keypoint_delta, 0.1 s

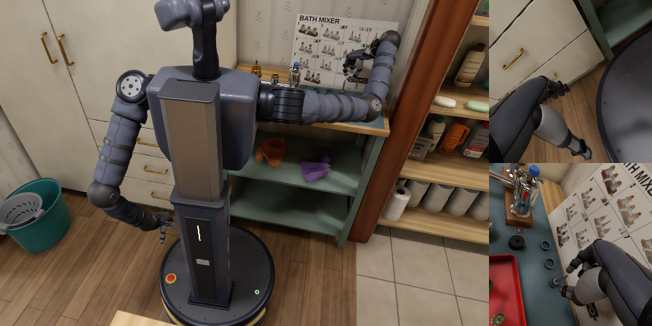R 455 696 1295, -6 100 6, -61 -8 79, 10, tips 15 29 124, 16 65 126, 6 43 74, -10 40 66, -21 39 59. L -334 1264 902, 0 100 0, -16 0 -99, 96, tips 15 12 123, 21 -106 124, 4 -106 125, -13 -107 122, -28 -104 102. Base. Camera 1673, 1 68 73, 100 -1 0

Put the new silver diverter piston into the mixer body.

R498506528503501499503500510t500500500i500500500m500500500r500500500l500500500 L500500500 B500500500
